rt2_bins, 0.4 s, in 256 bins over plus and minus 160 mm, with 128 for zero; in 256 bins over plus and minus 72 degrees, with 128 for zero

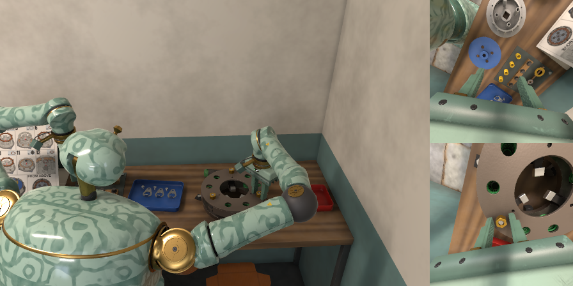R 536 -370 110, 0 0 -100, 55 84 1, 30. L 358 200 205, 0 0 -100, 77 64 0, 66. Base. Camera -513 -494 991, 81 22 -55, 27 -96 2

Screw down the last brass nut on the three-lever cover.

0 129 128 129 128 128 94 255 128 128 128 128 128 128 101 128 128 128
